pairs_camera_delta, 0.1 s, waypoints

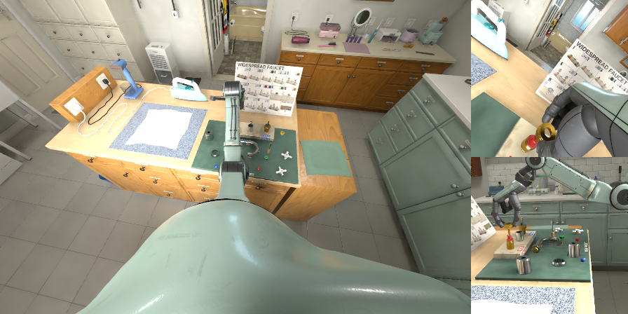R -6 -249 905, 0 56 83, 19 -82 55, 29, tips 20 31 148, 31 79 150, 7 80 150, -13 51 68. Camera 762, 0 -56 -83

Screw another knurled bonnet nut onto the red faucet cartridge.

position x=+0 y=+16 z=+24 rotation rx=+0.0 ry=+0.0 rz=-0.1 grip=-15 thumb thumb_x=+2 thumb_y=+18 thumb_z=-4 index index_x=-1 index_y=-9 index_z=-2 middle middle_x=+0 middle_y=-8 middle_z=-3 ring ring_x=+0 ring_y=+0 ring_z=+0
